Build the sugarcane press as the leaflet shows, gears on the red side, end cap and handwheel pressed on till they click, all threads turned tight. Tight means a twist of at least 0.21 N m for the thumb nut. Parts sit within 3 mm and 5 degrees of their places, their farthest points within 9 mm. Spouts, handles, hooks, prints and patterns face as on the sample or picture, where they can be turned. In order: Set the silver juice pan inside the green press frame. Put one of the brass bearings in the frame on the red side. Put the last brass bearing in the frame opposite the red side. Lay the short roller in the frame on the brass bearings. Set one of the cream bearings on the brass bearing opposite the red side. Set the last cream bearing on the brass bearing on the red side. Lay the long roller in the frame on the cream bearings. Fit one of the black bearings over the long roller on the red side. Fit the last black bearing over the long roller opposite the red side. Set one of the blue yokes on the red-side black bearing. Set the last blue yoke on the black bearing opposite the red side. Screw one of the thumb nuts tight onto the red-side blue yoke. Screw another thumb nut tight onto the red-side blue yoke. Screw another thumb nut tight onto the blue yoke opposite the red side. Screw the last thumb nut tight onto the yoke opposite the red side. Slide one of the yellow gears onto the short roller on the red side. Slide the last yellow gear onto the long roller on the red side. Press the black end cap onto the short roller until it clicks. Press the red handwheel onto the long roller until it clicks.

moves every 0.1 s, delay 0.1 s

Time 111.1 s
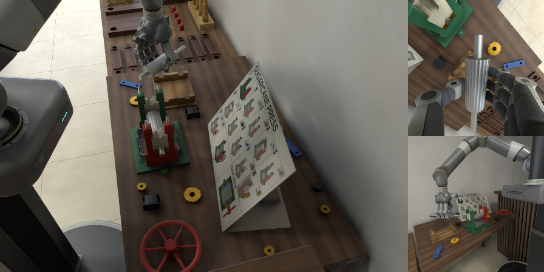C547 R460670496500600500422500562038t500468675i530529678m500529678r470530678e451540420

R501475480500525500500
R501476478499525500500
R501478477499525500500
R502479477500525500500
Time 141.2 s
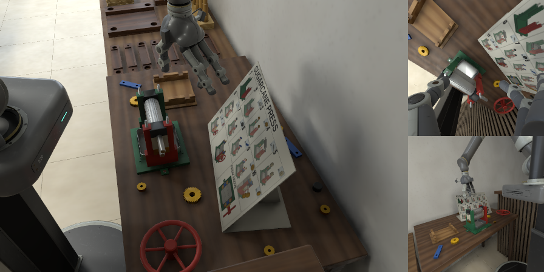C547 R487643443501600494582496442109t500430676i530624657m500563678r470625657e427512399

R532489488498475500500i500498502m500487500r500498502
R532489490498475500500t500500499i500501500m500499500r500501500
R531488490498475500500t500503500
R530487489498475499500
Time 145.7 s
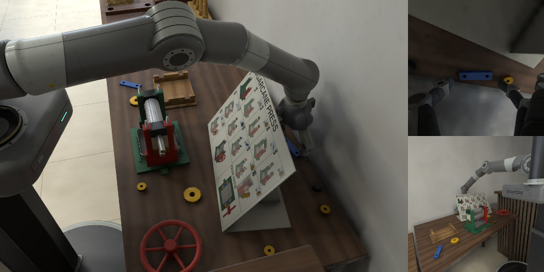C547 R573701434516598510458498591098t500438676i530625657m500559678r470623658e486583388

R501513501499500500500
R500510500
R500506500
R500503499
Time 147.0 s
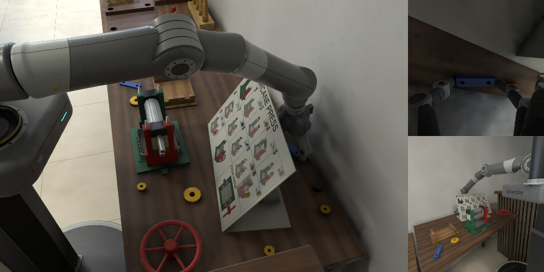C547 R573707435516598508458499591091t500441676i530625657m500555678r470623658e486590390

Rt500499500m500499500
Rt500510500i500497503m500482499r500499500
Rt500522498i500493506m500465494r500496503
Rt500528497i500493506m500459491r500493506
R499500500t500521498i500492506m500472494r500489508
R500500499t500518499i500492506m500479497r500488508
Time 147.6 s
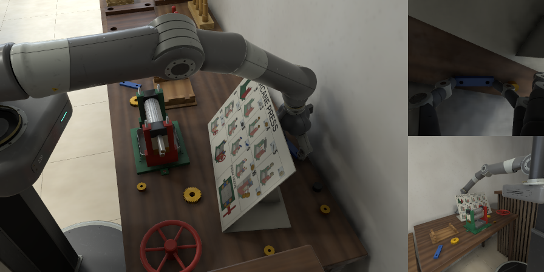C547 R573707435516598508458499591078t500444676i530620661m500546677r470616665e486589390

R500505495501501500500t500507500i500492506m500494496
R501504492t500500501i500492505m500503497r500492505
R503504485501501500500t500497501i500492505m500503497r500498501
R504505479i500498501m500502499r500505497
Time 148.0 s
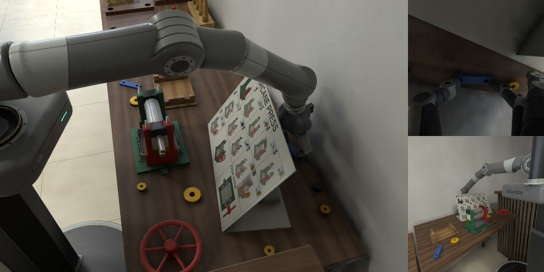C547 R574706434517598509459499591061t500455675i530611668m500540675r470604672e486588389

R505504477i500504497r500509494
R504504477502499500500t500491501i500508495m500503501r500511492
R503505478502497500500t500493501i500515488m500507504r500512491
R502505480501496500500t500488501i500514489m500510504r500512490
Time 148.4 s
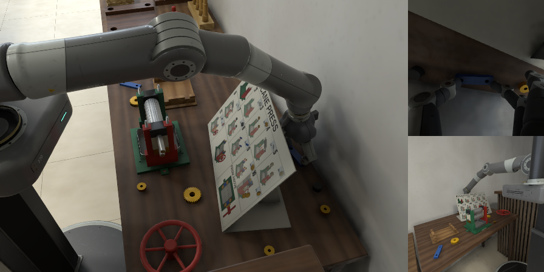C547 R576706425518598509458499591063t500456675i530611668m500542674r470611668e487586384

R501505486501495501500t500487501r500511491
Rt500486501
R499505496t500487500m500502500
R499505498t500489500
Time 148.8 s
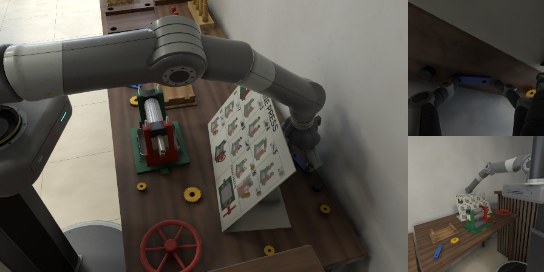C547 R577706420518598511453499588079t500449676i530624657m500551678r470624658e488585379

R501500500500500500500t500490500
hold
Rt500496500
Rt500499500
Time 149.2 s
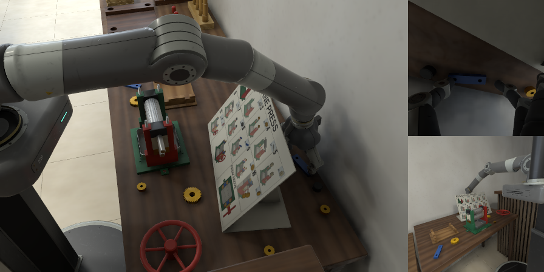C547 R577706420518598510453500588090t500439676i530625657m500552678r470625657e488585379

Rt500501500
Rt500502500
Rt500504500
Rt500505501
Rt500506501
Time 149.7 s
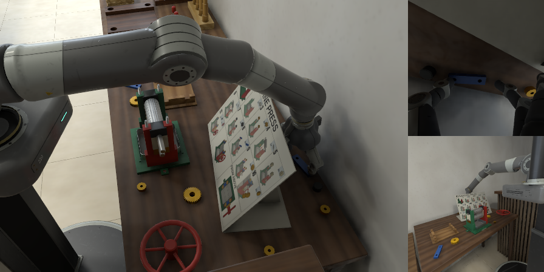C547 R577706420518598510453499588089t500440676i530625657m500552678r470625657e488585379

Rt500506500
Rt500505500
Rt500505500
Rt500497500m500506500
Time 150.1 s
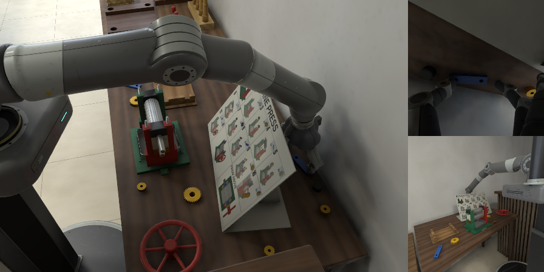C547 R577706420518598510453500588085t500444676i530625657m500552678r470625657e488585379

R500499500t500494500m500507500
R501497499t500493500
R504497491501504501500t500493500
R507497486501507501500t500496500
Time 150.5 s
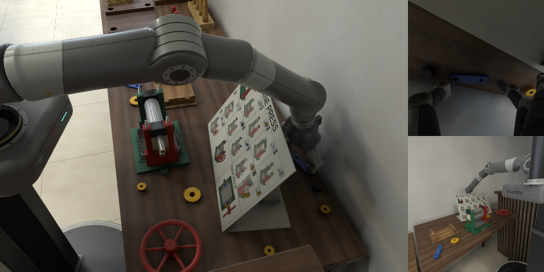C547 R577705419518598510453499588095t500440676i530625657m500558678r470625657e488584379

R506500490t500499500
R502502497
hold
R500500500
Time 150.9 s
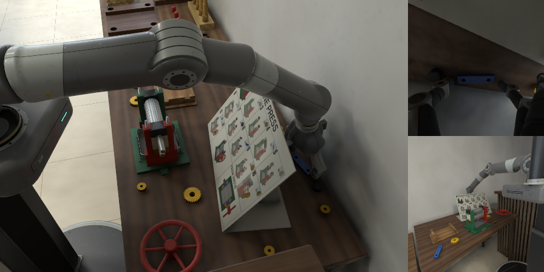C547 R579705416518598510458498591097t500438676i530625657m500559678r470625657e488586378

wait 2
R499503501
R499505501
R499505500
R500502500
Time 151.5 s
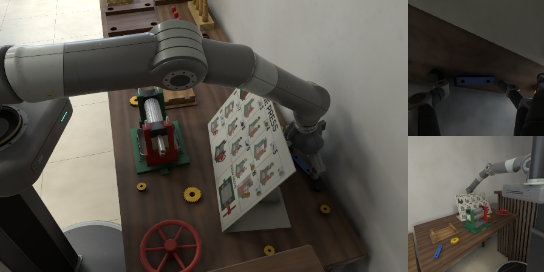C547 R578706416518598510458498591097t500438676i530625657m500559678r470625657e488587378

R500501500
hold
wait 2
Rt500505500m500495500
hold
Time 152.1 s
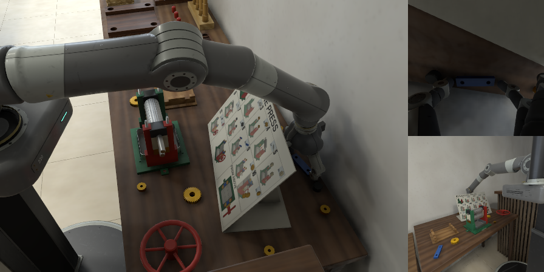C547 R578707416518598510458498591097t500438676i530625657m500559678r470625657e488587378

Rt500505500
Rm500495500
hold
Rt500502500
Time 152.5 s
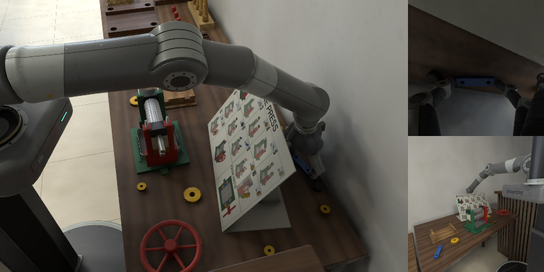C547 R578707416518598510458498591087t500442676i530625657m500553678r470625657e488587378

Rt500503500
hold
Rt500504500i500499501m500493500r500499501
Rt500504500i500496504m500491499r500496504
Rt500505500i500494505r500494505
Rt500506500i500494505m500492499
hold
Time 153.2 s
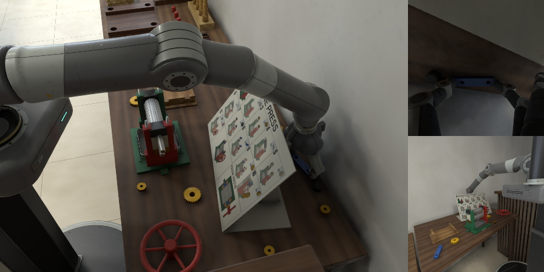C547 R578707416518598510458498591082t500444676i530622660m500549678r470622660e488587378

Ri500495503r500495504
Ri500494504r500493505
Ri500493505r500493505
Ri500494504r500494504
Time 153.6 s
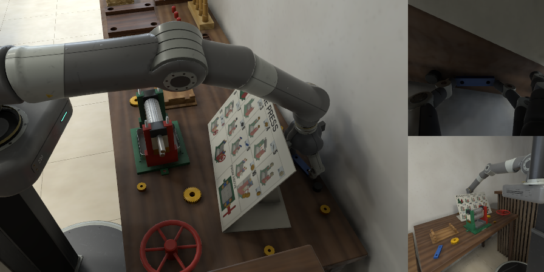C547 R578707416518598510458498591082t500444676i530615665m500549678r470616664e488587378

Ri500493504r500493504
R500500501500502501500t500505500i500493505r500493504
Ri500495503m500494500r500494504
R499500501500502500500t500504500r500497502
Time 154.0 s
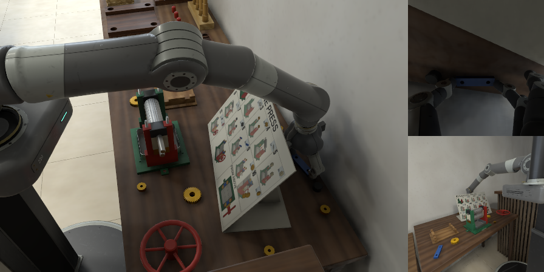C547 R578707416518598510459498591082t500444676i530607670m500549678r470607670e488587378

Ri500500499m500495500r500501500
R498500500i500503498m500496500r500502498
R497501499500497500500t500503500i500504498r500503498
R496501497500493500500i500504498r500503498
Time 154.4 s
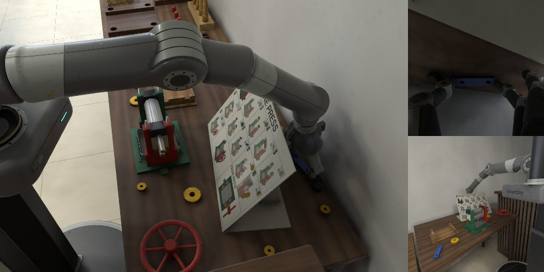C547 R578707417518598510461498592082t500444676i530605671m500549678r470606671e488587379

R496500495500489500500t500504500r500503498
R496500494500485500500m500495500r500501499
R496501493500482500500i500499500m500494500r500499500
R495501491500479500500i500499501r500499501
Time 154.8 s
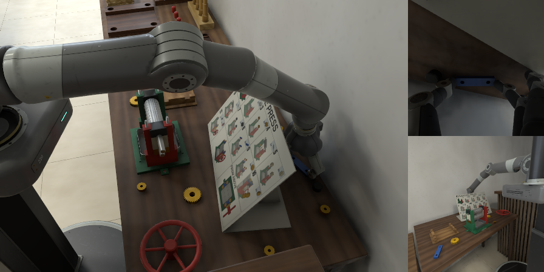C547 R576707415516598513447498585082t500445676i530609669m500550678r470609669e489586375

R495501490500475500500i500499501r500499501
R496501488500472500500m500495500
R497501488500470500500i500501500r500501500
R498501488500470500500t500503500i500501499r500502499
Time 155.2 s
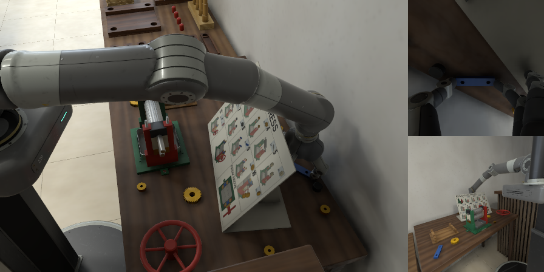C547 R574707411511598518420498559081t500445676i530608670m500549678r470607670e489587367

R499501489500474500500i500502499m500496500
R499501491500479500500i500502498r500502499
R499501494500486500500
Ri500502499r500502499
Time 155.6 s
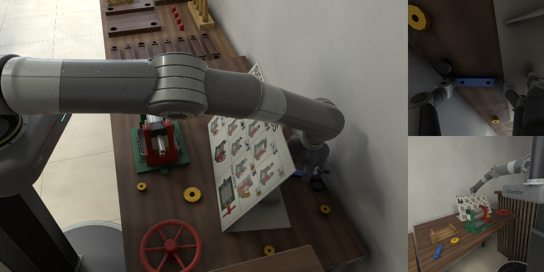C547 R573707407503598521403498523081t500445676i530610669m500550678r470610668e489592363

Rr500501499
Rr500501499
hold
Rt500501500m500498500
Rt500501500m500499500r500500501
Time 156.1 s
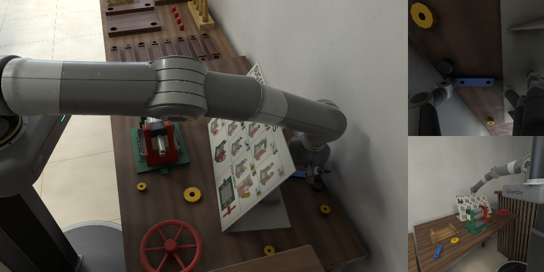C547 R573707406502598521402498519081t500445676i530612667m500550678r470612667e489593363

Rt500498500m500502500
Rt500497500m500503500
Rt500496500m500504500
hold
Rt500497500
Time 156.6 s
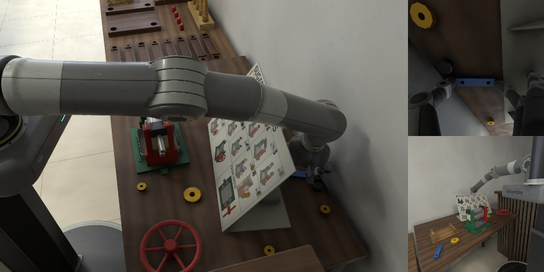C547 R573707406502598521402498519086t500443676i530612667m500552678r470612667e489593363

Rt500497500
R500499500
R500498500
R500494500500501501500t500501500i500504497m500502500r500504497
R500490500500503501500t500502500i500508493r500508494
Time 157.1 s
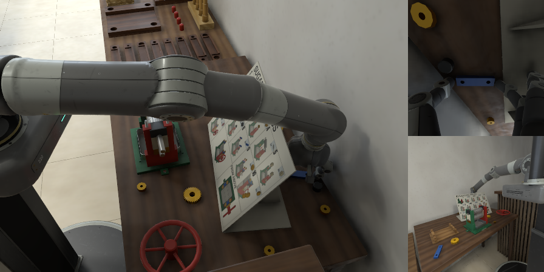C547 R573707406502598521402498519091t500440676i530612667m500554678r470612668e489593363

R500488500499507501500i500510492r500508494
R500489500499511501500i500509493r500507494
R499493501499510501500i500506495r500506495
hold
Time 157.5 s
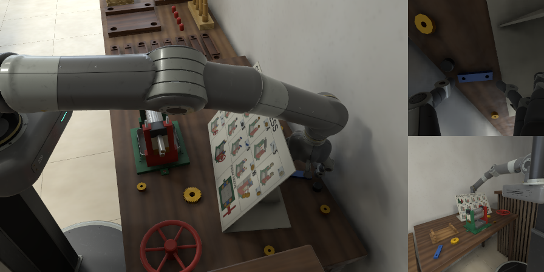C547 R573702406503598519405497531091t500441676i530623659m500556678r470619662e489589363

hold
R500500500i500501499r500503497
hold
R499499501500504501500t500508500m500492500r500502498
R499498501499511502500t500511498m500488496
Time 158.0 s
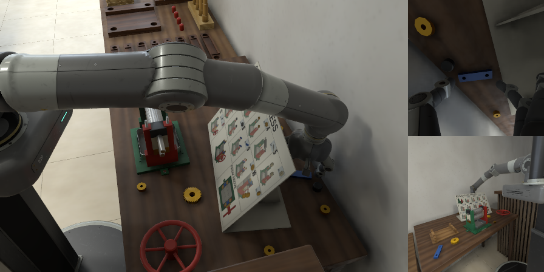C547 R573702406503598519406497533091t500441676i530624657m500556678r470622659e489587363

R499498500498516502500m500488494
R499499500498518502500t500511491m500488487
R499499500498518502500t500512486m500488485
R499500501498519502500t500512485m500489489
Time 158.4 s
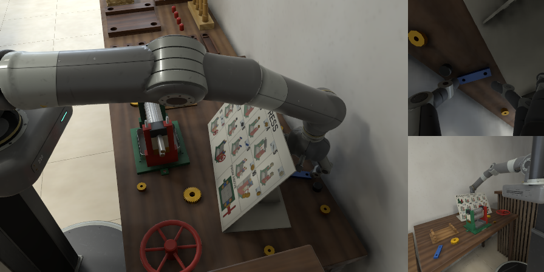C547 R573701406504599516415495552065t500452673i530624657m500541671r470622660e489585365

R498500501498519502500t500511489m500491495
R498500501498519503500m500498499
R499499501498518503500m500497499
R499500501498518502500t500502500
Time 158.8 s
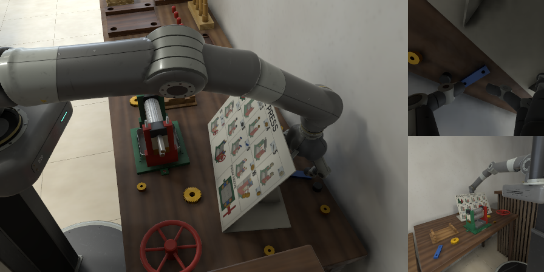C547 R572701407504599512434494575039t500467658i530624657m500530661r470622660e489583369

R499500501498519502500t500495506i500498502m500492497r500502498
R498499501498519503500t500498504i500501500m500499500r500504496
R499500501498518503500t500502500
R499502500498518502500
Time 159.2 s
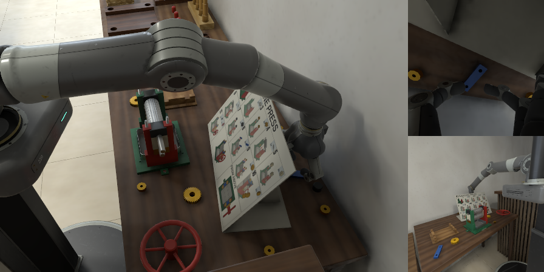C547 R571701407503600508459494591036t500466660i530624658m500525659r470622660e488583373

R499503501499518502500
R499504500499518502500
R499506501498516502500
R499508501498515502500
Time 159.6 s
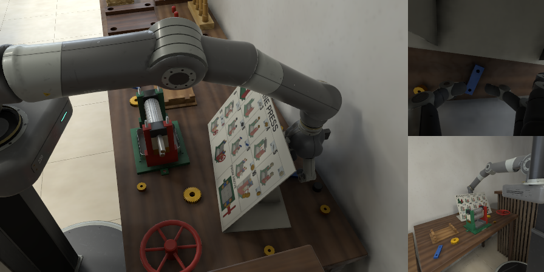C547 R571702407502600505486495599035t500469658i530624658m500527660r470622660e488585377

R499508501499513502500
R499506500499510501500
R499504500499506501500
hold
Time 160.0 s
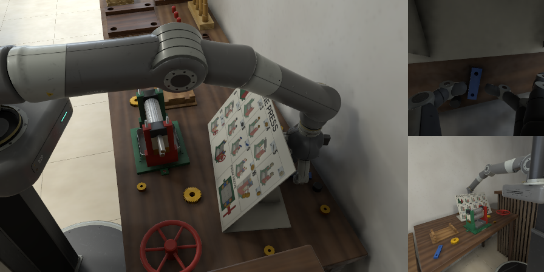C547 R571705408500600503506497600035t500469658i530624658m500528660r470622660e488589380

hold
hold
hold
hold
R500505499500501499500
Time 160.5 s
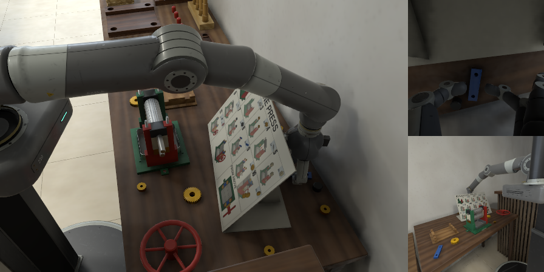C547 R571706408499600503508497600035t500469658i530624658m500528660r470622660e488590380

R500510499
R500512499500500499500
R500511500
R500508500
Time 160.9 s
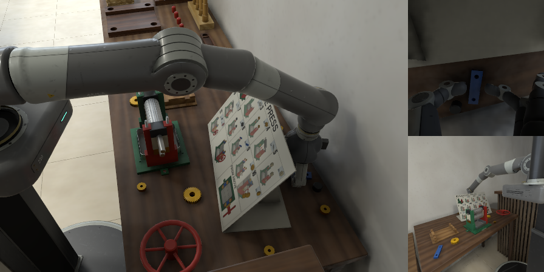C547 R571709407500600503508497600035t500469658i530624658m500528660r470622660e488591380

R500505500
R500503500
R500503500
hold
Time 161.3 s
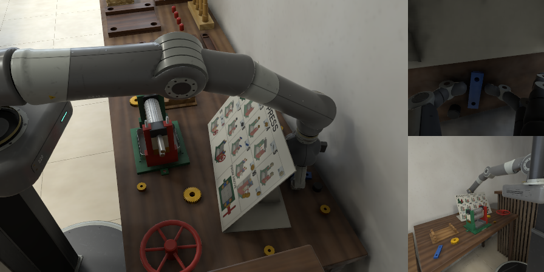C547 R571712407501600503508497600035t500469658i530624658m500528660r470622660e488594380

hold
Rt500504500m500496500r500503497
Rm500495500
Rt500504500m500495500
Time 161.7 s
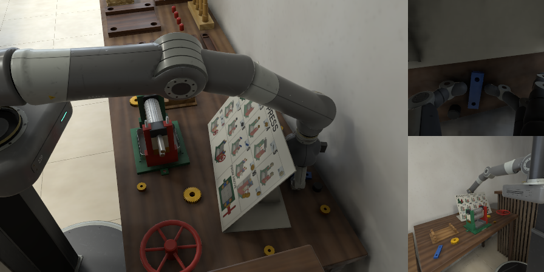C547 R571712407501600502508498600032t500471658i530624658m500526660r470621660e488594381

Rt500504500m500495500
Rm500495500
Rt500503500m500495500
Rt500503500m500501500
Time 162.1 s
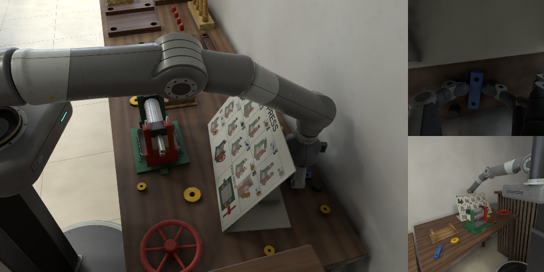C547 R571712407501600502508498600022t500475658i530624658m500520660r470621660e488594381

Rt500499500m500499499
Rt500505497i500499501m500489494r500502498
Rt500511494i500495504m500478488r500498501
R499500500t500517491i500491507m500473483r500495504
R500497500t500516492i500492507m500475485r500493505
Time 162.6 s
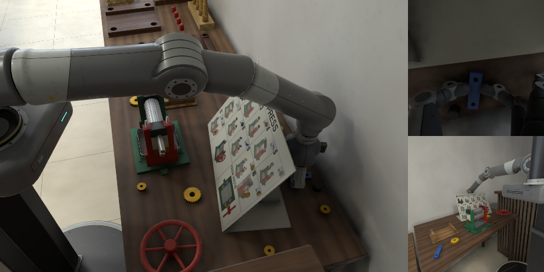C547 R571713407501600502508498600018t500476657i530621661m500517659r470617663e488594381

R500493500t500518491i500492506m500474485r500494504
R500488499i500492506r500495504
R500486499i500492505m500474484r500498501
R501488497500499500500i500492505m500473483
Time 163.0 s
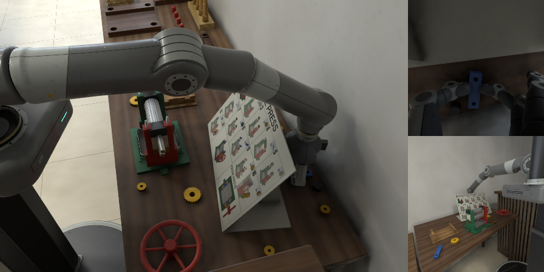C547 R571710407501600503508497600017t500477657i530612667m500517660r470607671e488591380

R502489494500498500500
R504485488501496501500i500494504
R507478481502493501500
R511465473502491500500
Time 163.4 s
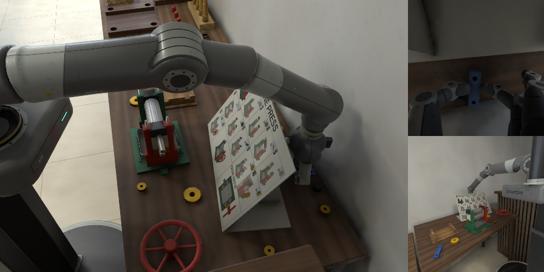C547 R572703404500600504503496600016t500477658i530603673m500516660r470603674e488587378

R514455468502490500500i500500499r500505497
R513452471502491501500
R510455477502493501500i500501499m500474483
R506460485501496500500i500496502
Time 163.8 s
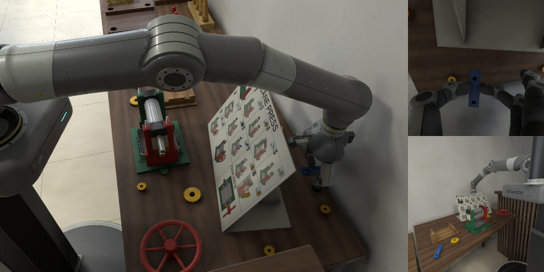C547 R577684391499600507489493599016t500477658i530601673m500516660r470606672e488580369

R500463490
R493462495499502500500
R488457498499507500500
R480451500500516500500i500498501
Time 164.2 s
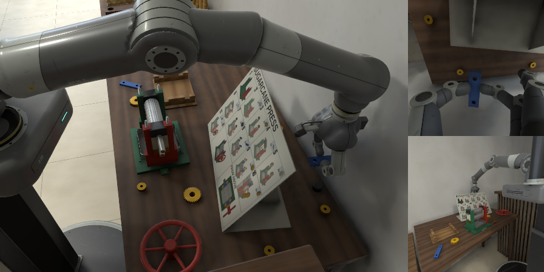C547 R576667387500600507489493599016t500477658i530598675m500516660r470607671e485568366

R474448502500525501500
R470450504499529501500
R468456507499530501500
R465462509500530501500
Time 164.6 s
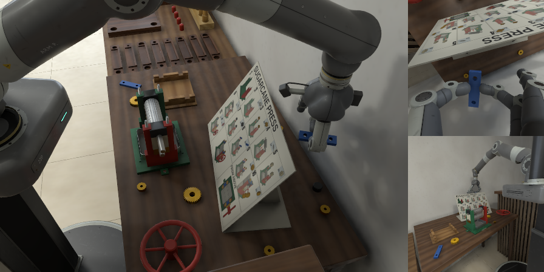C547 R565646388503600506526493596016t500477658i530596676m500516660r470607671e475544365

R462467511500530501500
R460474513500530501500
R459480514499530501500
R458486515499529502500
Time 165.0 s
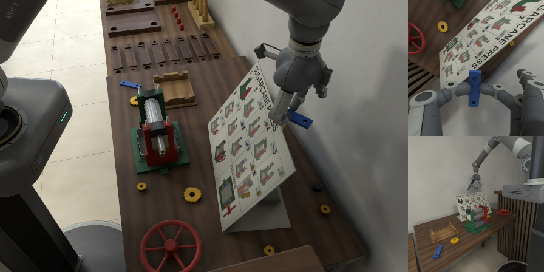C547 R548633394505600505567493574016t500477658i530596676m500516660r470607671e459525369

R457491515500529502500
R457495516500530501500
R457498516500529501500
R457501517500529501500
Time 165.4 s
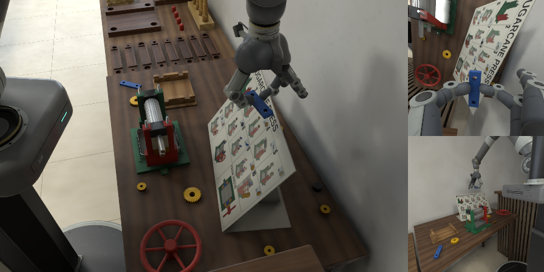C547 R532630399505600502590494542016t500477658i530596676m500516660r470607671e444514375

R458502516500530501500
R458504516500530502500
R457505515500529502500
R457506515500529501500
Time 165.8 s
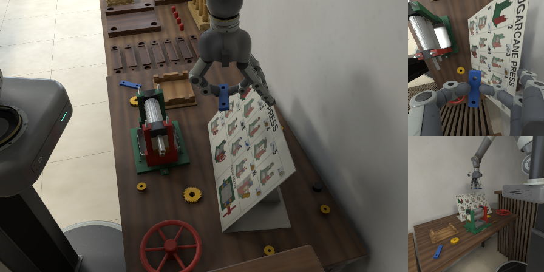C547 R511631408504600500600496493016t500477658i530596676m500516660r470607671e432508379

R456506514500530501500
R455507513500530501500
R454508513500530501500
R454513512500530501500
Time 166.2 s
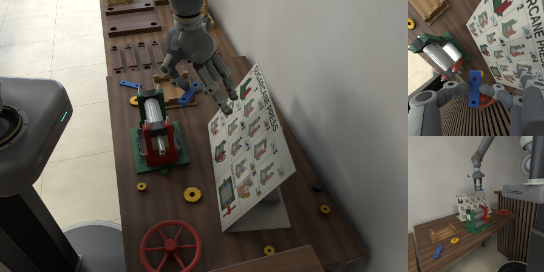C547 R491634414504600498586496449016t500477658i530596676m500516660r470607671e421504380

R456519509500529501500
R463531506501529501500
R472541504501529501500
R484541502500524501500
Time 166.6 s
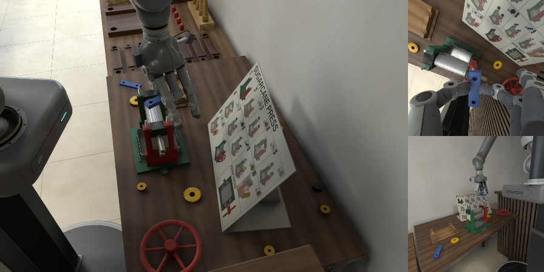C547 R475643417502600498560497420016t500477658i530596676m500516660r470607671e416503382

R493534501500518500500
R498522500501511500500
R499512499501506500500
R500505499500503500500
